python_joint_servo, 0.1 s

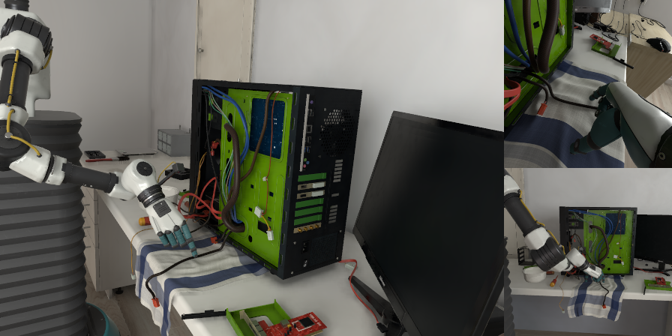R joints -20 37 92 -10 -57 121, 341 -542 767, 43 0 -90, 0 -100 0, 62, tips 15 -6 124, 15 98 125, 6 44 74, -10 40 66, -21 39 60. Torso joints 383. Camera -17 -1414 1188, 52 83 -21, 85 -52 6
arm.servo_j([-0.343, 0.650, 1.609, -0.172, -0.996, 2.120])
arm.gripper.move(0.062)
arm.move_thumb(0.015, -0.006, 0.124)
arm.move_index(0.015, 0.098, 0.125)
arm.move_middle(0.006, 0.044, 0.074)
arm.move_ring(-0.010, 0.040, 0.066)
arm.move_little(-0.021, 0.039, 0.060)
torso.move(0.383)

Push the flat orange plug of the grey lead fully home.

arm.servo_j([-0.444, 0.710, 1.671, -0.162, -0.991, 2.201])
arm.gripper.move(0.045)
arm.move_thumb(0.015, 0.006, 0.124)
arm.move_index(0.015, 0.085, 0.125)
arm.move_little(-0.021, 0.039, 0.059)
